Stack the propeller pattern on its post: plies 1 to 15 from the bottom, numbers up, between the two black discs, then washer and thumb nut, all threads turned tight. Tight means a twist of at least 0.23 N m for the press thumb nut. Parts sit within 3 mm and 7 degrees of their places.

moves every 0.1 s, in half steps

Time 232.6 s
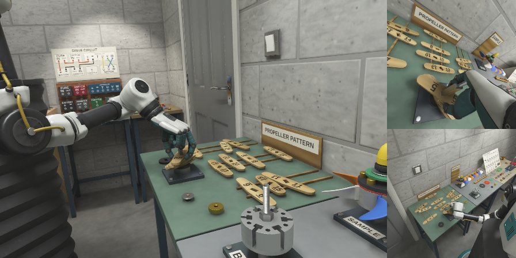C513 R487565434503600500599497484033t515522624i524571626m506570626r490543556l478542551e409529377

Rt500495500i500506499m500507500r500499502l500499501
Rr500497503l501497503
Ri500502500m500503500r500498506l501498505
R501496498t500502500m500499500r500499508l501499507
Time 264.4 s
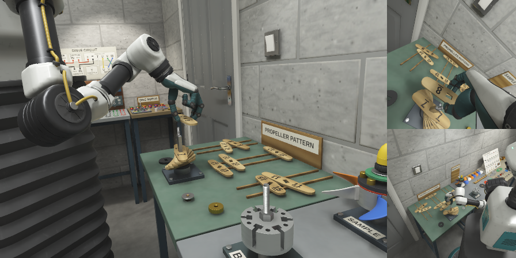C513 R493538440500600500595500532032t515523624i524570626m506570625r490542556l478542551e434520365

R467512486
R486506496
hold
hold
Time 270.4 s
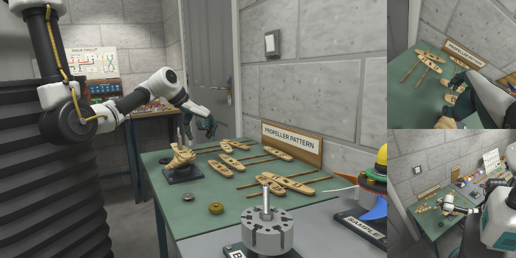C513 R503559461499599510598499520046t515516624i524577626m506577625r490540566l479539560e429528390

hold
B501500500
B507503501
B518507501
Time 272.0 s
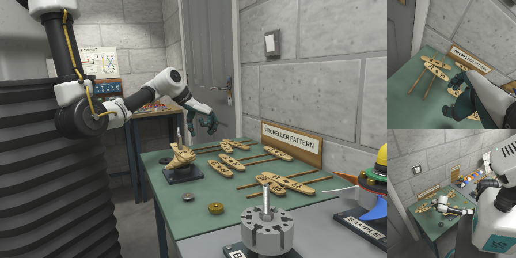C513 R505559473499599510598499520046t515516624i524577626m506577625r490540566l479539560e431528402

hold
R509508515500502500500t501503500i499498500m500499500
R520520534502504501500t501508499i499495499m500497499r500500499l500501498
R537534557504508502500t501504500i500498500m500498500r499500500l500500499
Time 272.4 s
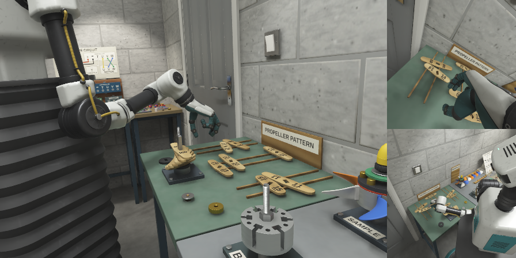C513 R507560475499599511598499519042t515519624i523575625m506576625r490540566l479539559e432528405

R547542569507512503500t500499500i500501500
R552546578508512501500m500501501r500500501l500500501
R550546577508510501500
R538540564
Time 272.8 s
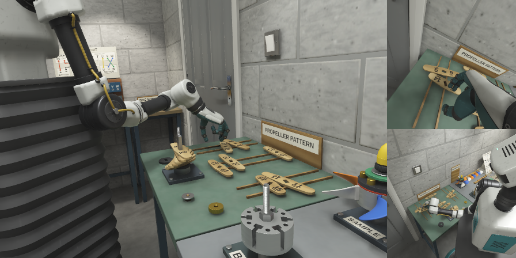C513 R517571491498599516599500512043t515518624i523576625m506576625r490540566l479539560e438527419

R528530546
R515516526503502499500
R506504511
hold
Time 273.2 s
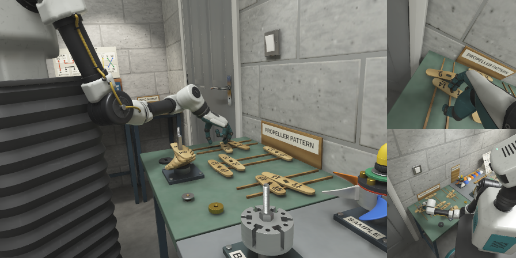C513 R521574496498598517599500511043t515518624i523576625m506576625r490540566l479539560e441526426

R497496501500500500500
hold
R497498501
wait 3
R496496498
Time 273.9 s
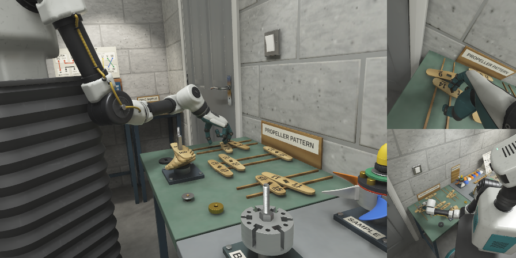C513 R520574496498599517599500511043t515518624i523576625m506576625r490540566l479539560e441526426

hold
hold
hold
R498504499
R498512499
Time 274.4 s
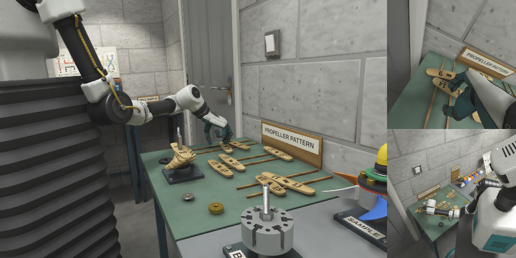C513 R520575496498599517599500511043t515518624i523576625m506576625r490540566l479539560e441526426

R498516499
R499512502
R499508502
R497504501
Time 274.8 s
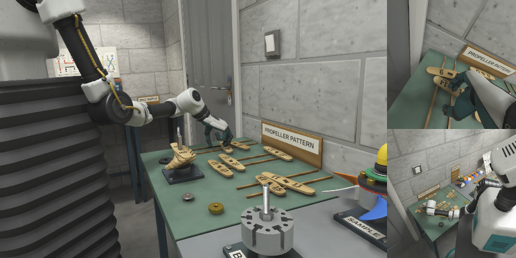C513 R521577496498599517599500511043t515518624i523576625m506575625r490540566l479539560e441526426

R492504499
R486504498
R482502497
R479502498
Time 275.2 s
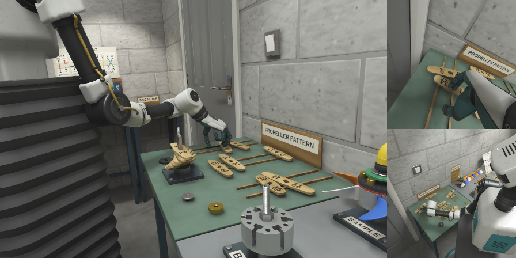C513 R519577496499598517599499511044t515518624i524576625m506578626r490540566l479539560e440526426

R484500498m500497500
R490498498
R494492498
R500486500498498499500t500498500i500501500m500499499
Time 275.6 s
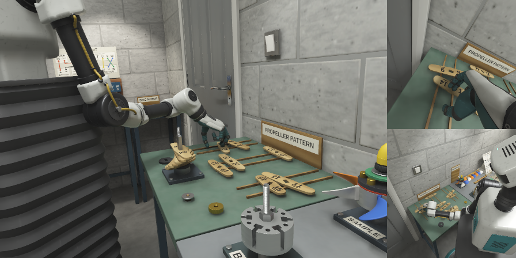C513 R517577495498599517599500511043t515518624i524576625m506576626r490540566l479539560e438527425

R515484506496490498500
R533488514493482497500m500501500
R552494522488474497500m500502500
R565498527486468496500
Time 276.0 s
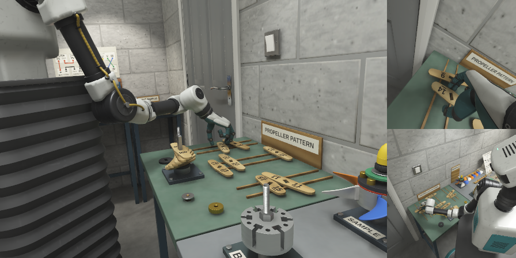C513 R524576498498599511597499523046t515516624i524577625m506577625r490540566l479539560e444525428

R571496527484466496500m500501500
R569496527487466495500
R555494523489470495500
R541496517491478496500
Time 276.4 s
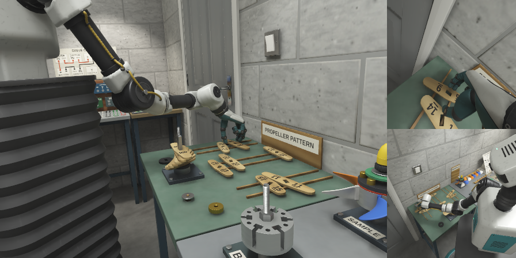C513 R537576503499600502590500544046t515516624i524577625m506578625r490540566l479539560e456518436

R522496509494488498500
R507496503
hold
R498494499501500498500
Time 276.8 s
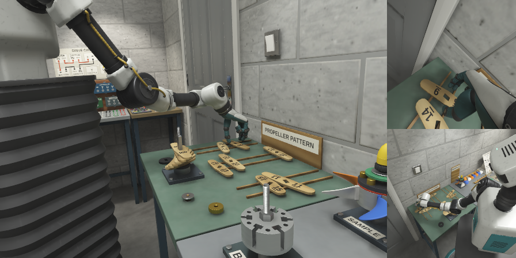C513 R539576503500600500588500547046t515516624i524577625m506578625r490540566l479539560e458516439

hold
hold
R496502500
R496508500
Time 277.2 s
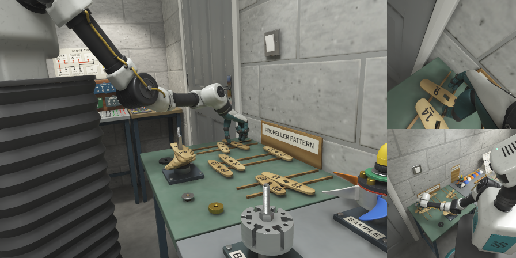C513 R539576503500600500588500547046t515516624i524577625m506578625r490540566l479539560e458516439

R496512500
R497512501
R497508501500498500500
R498506499t500505500i500495500m500495500
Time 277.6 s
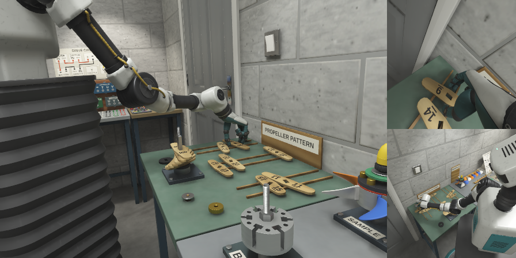C513 R539579504500600500588500548046t515516624i524577625m506577625r490540566l479539560e458516440

hold
R498500499i500495500m500495500
Rt500504500i500495500m500495500
Ri500495500
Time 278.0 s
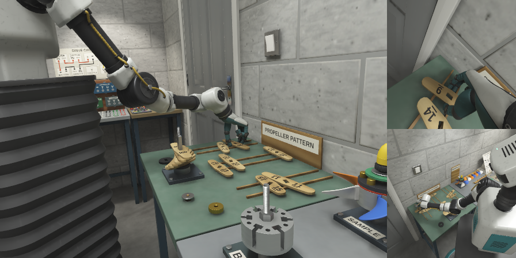C513 R539580504500600500588500548035t515521624i524571626m506571625r490540566l479539560e459515440

Rt500499500i501500500m500495500
Rt500504499i500498499m500499499
Rt501511498i499496499m500497499r500500497l500500498
R491488496t501518496i499492498m500495498l501500497
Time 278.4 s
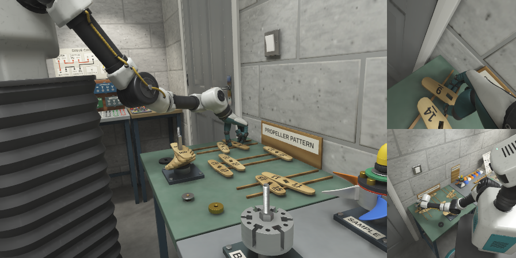C513 R539580504500600500588500548034t515522624i524570625m506570625r490540565l478539559e459515440

R480472490500498500500t501517496m500493498r500500497
R464454478500494500500t501517496i499490498m500492497r500500497l501501497
R447440467500490500500r500500497
R432434456500486500500r500500497l500500498
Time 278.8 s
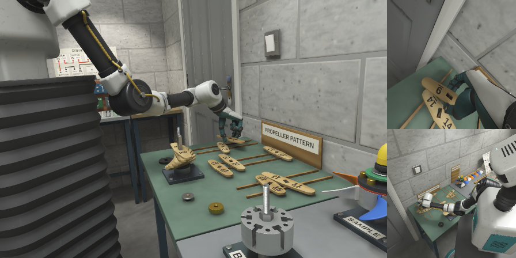C513 R532571499500600500586500551032t515522624i524570625m507570625r490540561l479540555e454520432

R423434451500482500500m499492498r500500497l500500498
R420438447500482500500
R418442446500482500500i499491498r500501497l500501498
R418446446500482500500
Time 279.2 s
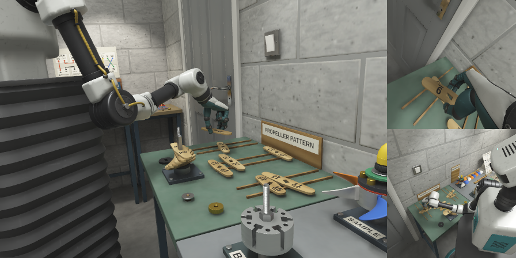C513 R517560489501600501579499561032t515522624i524570625m506570625r490541558l479541553e447526416

R417448446499484502500
R423452451499488502500r499501499l500501498
R437460459499492502500
R457472473
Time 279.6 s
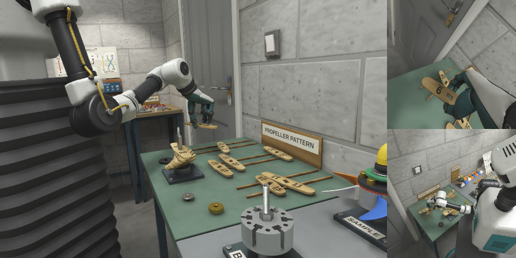C513 R503552479500600501574499567032t515522624i524570625m506570625r490542557l478542551e440527403

R478484486r500502499
hold
hold
hold
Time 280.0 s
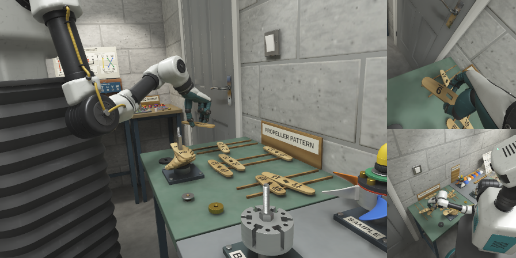C513 R502551478500600501574500567032t515522624i524570625m506570625r490543556l478542551e438527401

hold
R499498502
R498498504
R500498504
hold
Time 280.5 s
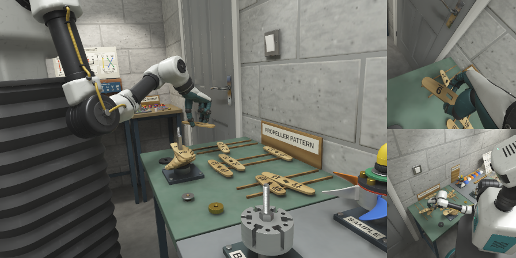C513 R502551479500600501574500567032t515522624i524570625m506570625r490543556l478542551e438527401

hold
R497498501
hold
B500500496
B497500484
B494501466
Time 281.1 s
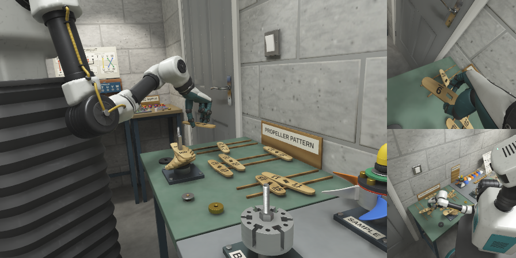C513 R503551477500600500575500566032t515522624i524570625m506570625r490543556l478542551e438527400

B491501449
B490501440
B490501438
B491502445
